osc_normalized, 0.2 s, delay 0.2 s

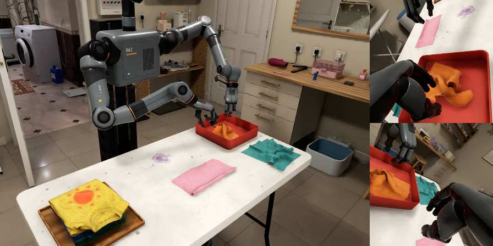R 475 110 163, 15 11 -98, 61 77 18, 30, tips 17 24 124, 26 70 125, 6 70 125, -13 40 66. L 415 373 127, -8 13 -99, -61 78 15, 34, tips 16 -22 123, 26 -72 125, 6 -72 124, -13 -40 66. Base. Camera 1191 -862 735, -60 68 -43, 74 67 4

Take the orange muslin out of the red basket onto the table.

[0.000, 0.000, 0.000, 0.000, 0.000, 0.000, 0.38, 0.000, 0.000, 0.000, 0.000, 0.000, 0.000, 0.000, 0.000, 0.000, 0.000, 0.000, 0.000, -0.069, -0.041, -0.082, 0.105, 0.073, -0.112, 0.26, 0.000, 0.000, 0.000, 0.000, 0.000, 0.000, 0.000, 0.000, 0.000, 0.000, 0.000, 0.000, 0.000, 0.000, 0.000]
